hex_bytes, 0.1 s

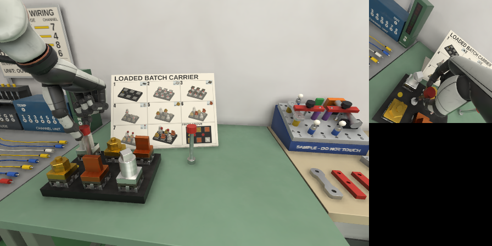R -285 199 429, 1 100 2, 10 -2 100, 16, tips 15 42 176, 28 95 178, 9 63 100, -14 58 88, -31 58 79. Base. Camera 1180, 0 40 92, 100 1 0

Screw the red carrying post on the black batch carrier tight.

800800800800800800DF180582F7FC7F68197FD8008008008007F98118067FC811800800800
